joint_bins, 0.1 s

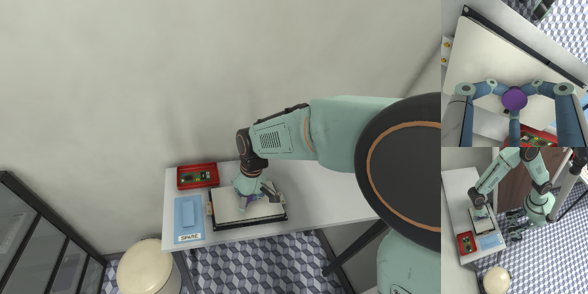R joints -21 18 104 -5 47 -80, 428 163 824, -1 0 -100, -24 97 0, 21, tips 0 -18 131, 16 9 131, -16 9 131. Torso joints 134. Base. Camera 69 217 1390, 73 6 -68, 8 -100 0

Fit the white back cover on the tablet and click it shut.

128 128 128 128 128 128 11 128 128 128 128 128 128 128 128 128 128 128 128 128
